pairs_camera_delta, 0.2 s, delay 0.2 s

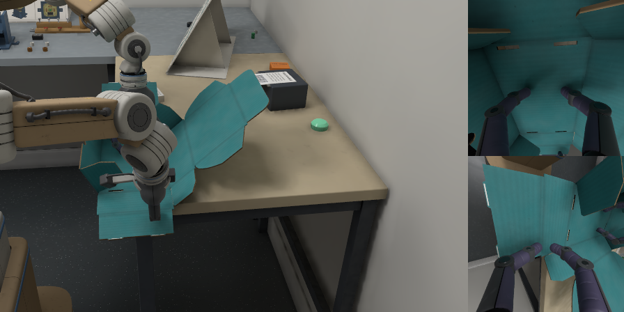R -156 87 1001, -11 43 90, -14 -90 41, 12, tips 0 -15 146, 0 14 147. L -229 -20 1203, -3 93 36, 99 -3 17, 50, tips 0 33 146, 0 -34 146. Base. Camera 636, 5 -85 -52

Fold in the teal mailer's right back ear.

R: position x=+87 y=+8 z=+12 rotation rx=+0.6 ry=+4.1 rz=-6.0 grip=-1 thumb thumb_x=+0 thumb_y=+0 thumb_z=+0 index index_x=+0 index_y=+0 index_z=+0 | L: position x=-3 y=+8 z=+5 rotation rx=-0.3 ry=-0.5 rz=+1.5 grip=+11 thumb thumb_x=+0 thumb_y=+10 thumb_z=+2 index index_x=+0 index_y=-1 index_z=+0 | base forward=+0 left=+0 turn_left=+0.0
